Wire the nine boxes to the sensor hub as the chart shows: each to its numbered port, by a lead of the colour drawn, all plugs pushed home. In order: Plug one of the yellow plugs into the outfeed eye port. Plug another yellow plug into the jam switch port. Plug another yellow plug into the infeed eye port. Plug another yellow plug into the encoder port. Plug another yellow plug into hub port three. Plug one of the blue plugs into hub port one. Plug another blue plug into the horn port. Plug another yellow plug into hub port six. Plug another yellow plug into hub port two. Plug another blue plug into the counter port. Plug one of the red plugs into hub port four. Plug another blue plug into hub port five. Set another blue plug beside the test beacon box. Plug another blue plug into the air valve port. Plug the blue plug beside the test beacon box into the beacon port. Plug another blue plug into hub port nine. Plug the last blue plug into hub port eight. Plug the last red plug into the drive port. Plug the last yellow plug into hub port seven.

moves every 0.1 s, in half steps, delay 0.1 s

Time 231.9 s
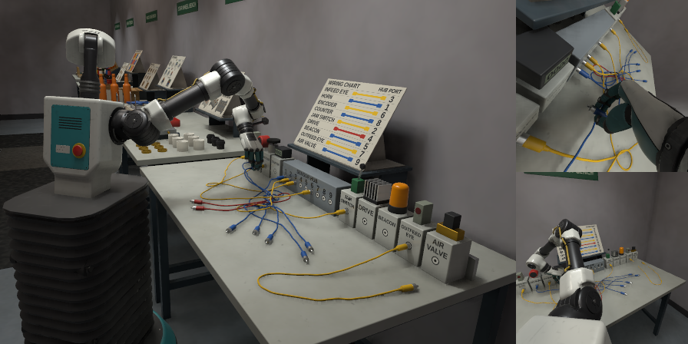C517 R502614634500600500545500411009t514534624i524559625m507559625r490543556l478542551e476524592

Rt503521492
hold
hold
R519496509
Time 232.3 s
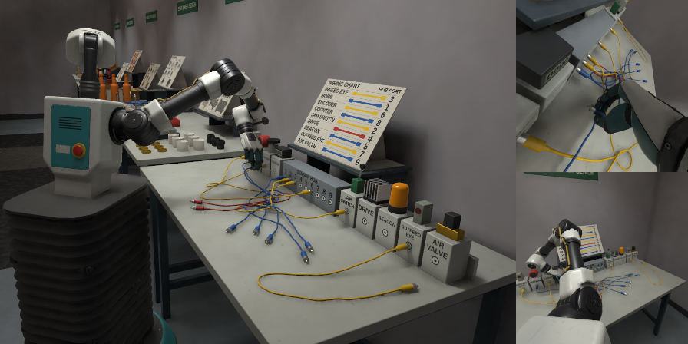C517 R502614634500600500545500411009t515534624i524559625m507558625r490543556l478542551e476524592

R541498520500502497500
R553508527502502496500
R550518523502502496500
R532524514
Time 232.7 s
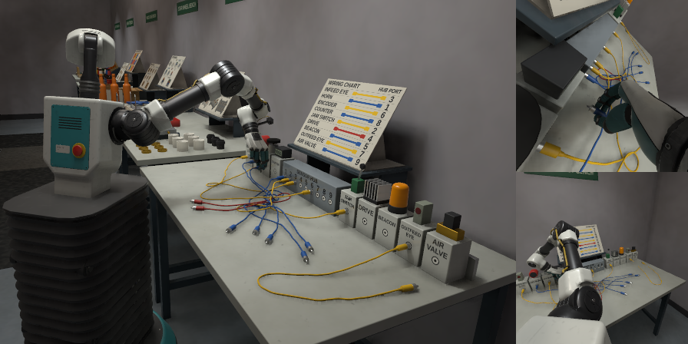C517 R509615637501600500544500410009t515534624i524559625m507558625r490543556l478542551e475526596

R513522505
R508512504
R515500507
R515496507
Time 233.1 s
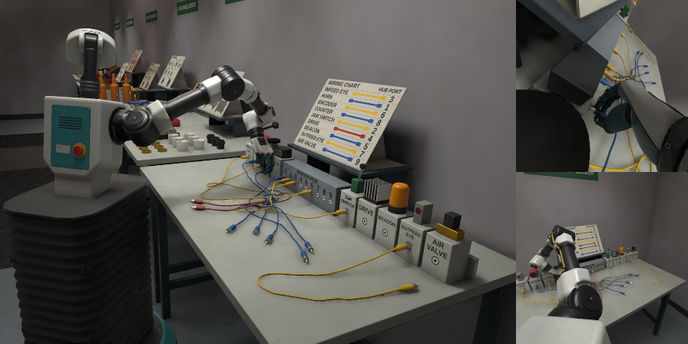C517 R514620640501600501543500410009t515534624i524559625m507558625r490543556l478542551e475529601

R511496505
R510498503502500499500
R508496501
R506496501
